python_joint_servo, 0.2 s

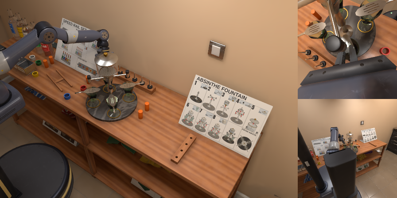R joints 20 77 30 -31 87 -61, 600 -313 147, -37 -41 -83, -73 68 -1, 15. Torso joints 582. Base. Camera -371 -1313 1290, 58 41 -71, 58 -82 0
arm.servo_j([0.343, 1.352, 0.531, -0.535, 1.513, -1.061])
arm.gripper.move(0.015)
torso.move(0.582)
base.move(0.000, 0.000, 0.000)

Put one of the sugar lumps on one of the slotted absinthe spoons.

arm.servo_j([0.343, 1.352, 0.535, -0.535, 1.510, -1.059])
arm.gripper.move(0.011)
